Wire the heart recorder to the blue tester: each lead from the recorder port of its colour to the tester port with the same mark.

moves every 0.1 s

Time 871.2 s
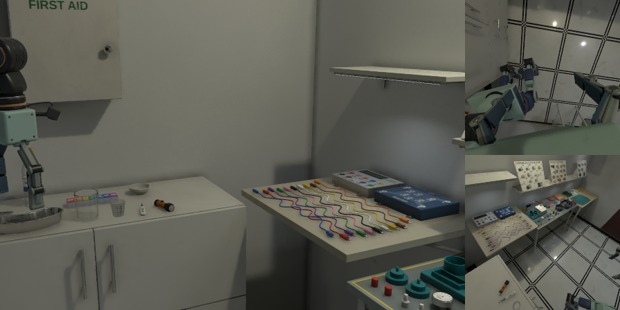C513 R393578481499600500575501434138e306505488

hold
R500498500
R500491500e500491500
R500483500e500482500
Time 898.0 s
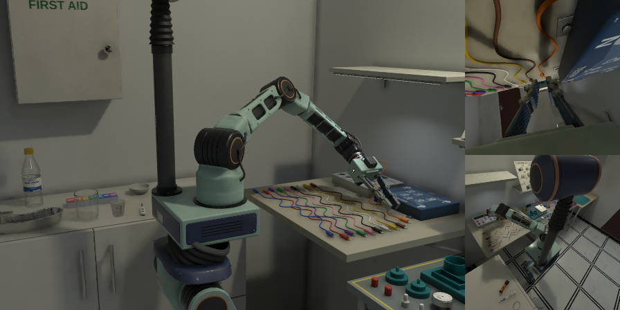C513 R627628625537552423590500543021e537543645

hold
hold
R502501495
R506502489
R510505482
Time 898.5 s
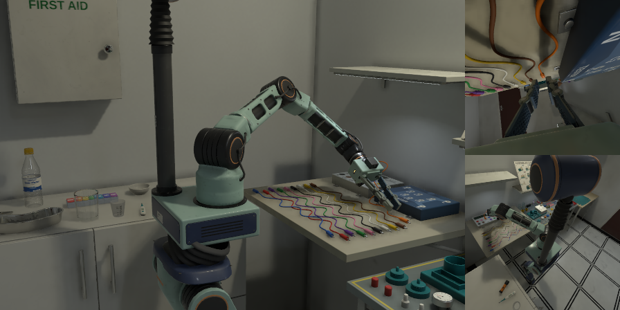C513 R628628623537553423590500543021e538542644

R511507479
R509510481
R506512488
R503510494
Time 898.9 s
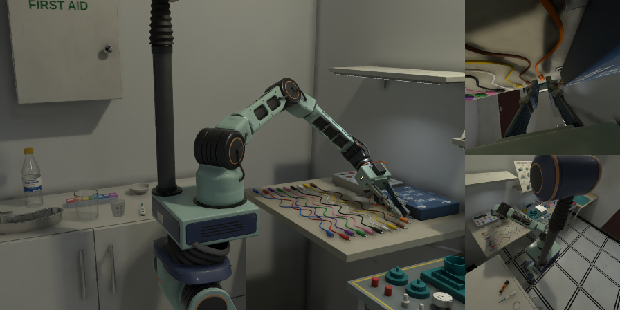C513 R631632616537553423590500543021e541544642

R501507497
hold
hold
R500502500501500501480
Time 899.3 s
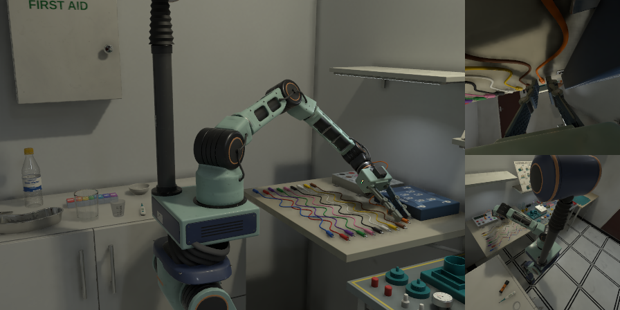C513 R632634615537552423590500543021e541545643

hold
hold
hold
R500501501500500500500
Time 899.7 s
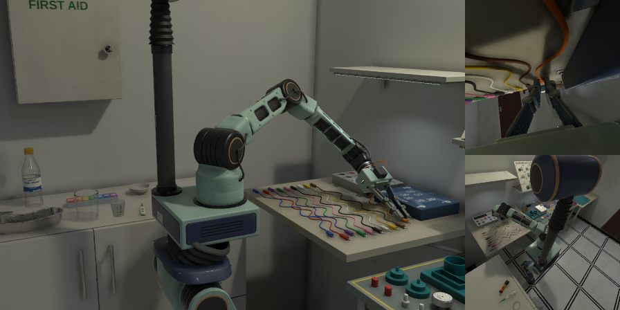C513 R632634615536553424590500543011e542544642

hold
hold
hold
R500498501501501500500
R500493501502502499500
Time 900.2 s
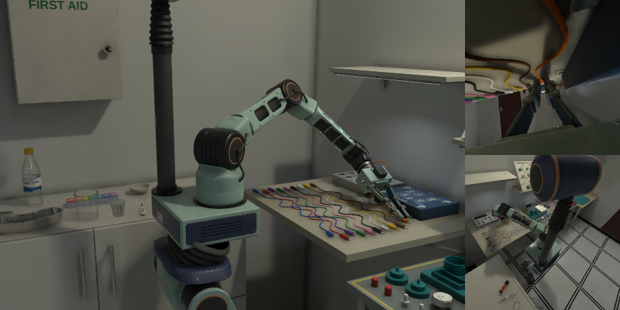C513 R632634615536553423591500543011e542544642

R502483503507505497500
R504475505514509495500
R507471508521514493500
R508472511526518491500
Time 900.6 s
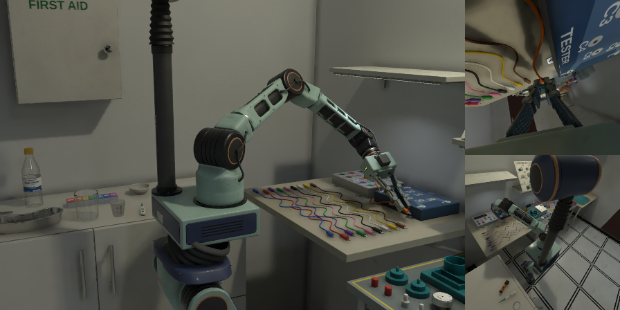C513 R633624617531565431595485529011e543534636

R504477513528519490500
R500481513529519490500e496466477
R495488511529519490500
R492492510529519490500
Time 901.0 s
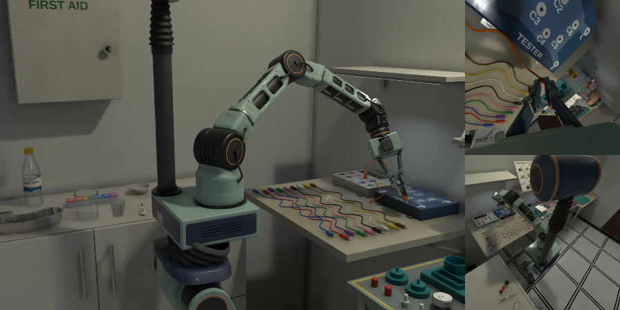C513 R634617623526586455594466490011e541519626

R490495510529520491500
R491497511529520492500
R497499515529520492500
R506499519529521492500
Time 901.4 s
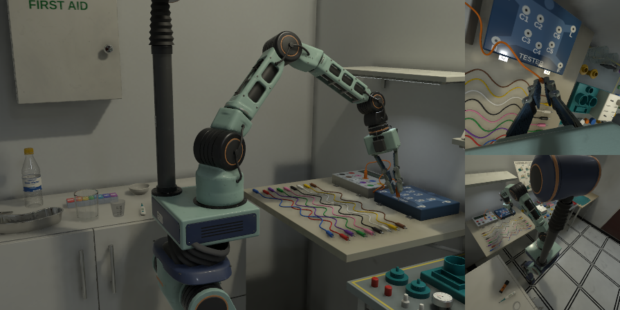C513 R630615627529594483582467453011e537506615

R521496525527521492500
R534494530525520493500
R543493533522518494500
R545494532519515494500
